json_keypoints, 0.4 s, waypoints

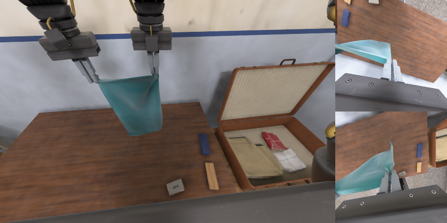R 502 4 641, 1 2 -100, -3 -100 -2, 5. L 468 206 639, 0 -2 -100, -12 99 -2, 4. Base. Head -6 49. Camera 123 -5 841, 66 -7 -75, -10 -100 0
{"right": {"points": [501.6, 1.7, 760.5, 502.7, 16.1, 640.7, 502.0, -9.0, 640.4]}, "left": {"points": [467.8, 209.2, 758.9, 466.5, 218.2, 638.7, 469.3, 194.6, 639.2]}, "base": [0.0, 0.0, 0.000], "head": [-0.099, 0.851]}

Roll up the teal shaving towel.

{"right": {"points": [507.2, -3.0, 757.5, 507.9, 7.7, 637.5, 507.4, -13.7, 637.5]}, "left": {"points": [473.5, 208.6, 756.4, 471.8, 218.4, 636.4, 474.5, 197.9, 636.5]}, "base": [0.1, 0.0, 0.000]}
